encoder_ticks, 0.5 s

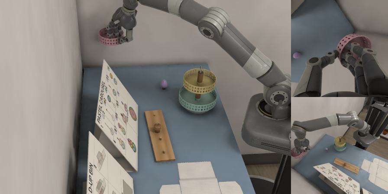R joints -8 45 -34 53 -1 80 -19, 822 -129 251, 32 -13 -94, 87 -36 34, 0, tips 0 -14 174, 30 19 177, 0 7 177, -30 16 178. Torso joints 693. Base. Camera 119 1481 1245, 26 -75 -61, -94 -34 1
1960,2558,1663,2652,2037,2959,1835,0,0,-14,174,30,19,177,0,7,177,-30,16,178,693,0,0,2048

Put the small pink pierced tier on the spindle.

2000,2579,1659,2486,1977,3131,1789,0,0,8,163,30,7,173,0,-3,172,-30,2,172,693,0,0,2048
